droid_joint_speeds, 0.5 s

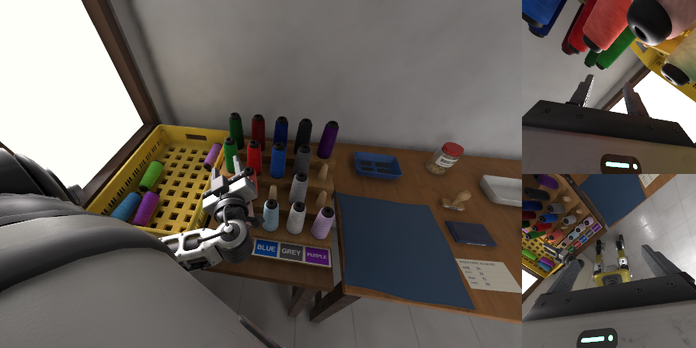R joints 151 14 -121 75 -32 99 -132, 396 -73 571, 0 0 -100, 0 -100 0, 110. L joints -14 32 -35 130 -68 -92 -70, 353 317 214, 70 71 -9, -66 59 -46, 54. Torso joints 474. Base. Head 34 48. Camera 105 44 585, 56 37 -74, 56 -83 0

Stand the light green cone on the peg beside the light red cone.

[0.00, 0.00, 0.00, 0.00, 0.00, 0.00, 0.00, 0.00, -0.34, 0.18, 1.13, 0.22, 1.29, 0.34, 0.92, 0.51, 0.000, 0.000, 0.000, 0.000, 0.00, 0.00]
